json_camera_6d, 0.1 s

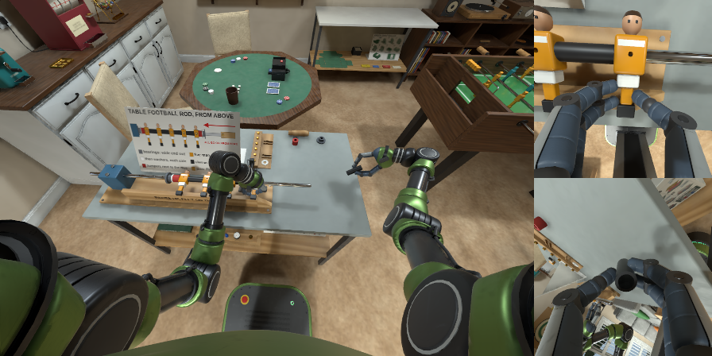R 405 -42 860, -66 38 65, 53 84 5, 13, tips 0 -15 145, 12 14 146, -12 15 146. L -58 53 771, -1 40 92, 99 11 -4, 16, tips 0 19 145, 12 -14 146, -12 -12 146. Base. Camera 1543, 0 -57 -82
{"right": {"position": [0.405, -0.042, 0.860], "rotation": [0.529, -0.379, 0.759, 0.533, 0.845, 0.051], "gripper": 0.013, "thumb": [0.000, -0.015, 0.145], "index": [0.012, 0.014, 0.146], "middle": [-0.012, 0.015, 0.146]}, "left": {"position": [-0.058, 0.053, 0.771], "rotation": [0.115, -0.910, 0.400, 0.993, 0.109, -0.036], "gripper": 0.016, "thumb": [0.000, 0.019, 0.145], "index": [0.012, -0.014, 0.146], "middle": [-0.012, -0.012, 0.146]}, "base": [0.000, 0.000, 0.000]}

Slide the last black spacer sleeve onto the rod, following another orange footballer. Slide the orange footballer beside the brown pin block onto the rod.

{"right": {"position": [0.405, -0.042, 0.860], "rotation": [0.529, -0.379, 0.759, 0.533, 0.845, 0.051], "gripper": 0.000, "thumb": [0.000, -0.001, 0.139], "index": [0.012, 0.001, 0.141], "middle": [-0.012, 0.002, 0.141]}, "left": {"position": [-0.058, 0.054, 0.771], "rotation": [0.114, -0.910, 0.399, 0.993, 0.109, -0.036], "gripper": 0.019, "thumb": [0.000, 0.022, 0.145], "index": [0.012, -0.017, 0.146], "middle": [-0.012, -0.014, 0.146]}, "base": [0.000, 0.000, 0.000]}
